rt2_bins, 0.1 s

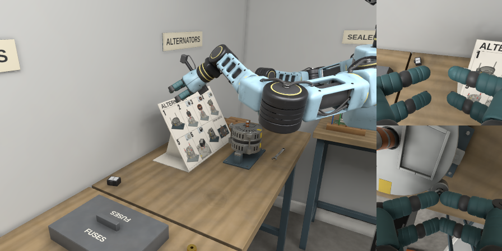R 424 -111 142, -7 -3 -100, 36 -93 0, 0, tips 19 -8 109, 19 9 109, -19 5 107, -19 -5 107. L 627 299 331, 79 9 -61, 12 -99 0, 18, tips 19 17 109, 19 -17 109, -19 -18 109, -19 17 108. Base. Camera 83 1064 565, 50 -79 -34, -84 -54 0

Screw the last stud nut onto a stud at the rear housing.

0 129 125 128 128 129 164 255 128 124 131 128 134 132 128 132 131 128 124 131 128 128 128 128 128 128 214 128 128 128 128 128 128 128 128 128 128 128 128 128 128 128
